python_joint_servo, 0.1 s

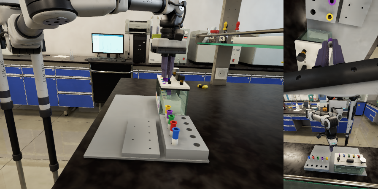R joints 36 103 -84 96 104 -95 -68, 742 123 189, -1 0 -100, -77 -64 1, 10. Torso joints 658. Base. Camera 845 -494 302, -29 91 -30, 95 31 4
arm.servo_j([0.625, 1.800, -1.459, 1.679, 1.820, -1.658, -1.192])
arm.gripper.move(0.010)
torso.move(0.658)
base.move(0.000, 0.000, 0.000)

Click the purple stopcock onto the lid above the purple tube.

arm.servo_j([0.496, 1.816, -1.470, 1.609, 1.829, -1.659, -1.133])
arm.gripper.move(0.000)
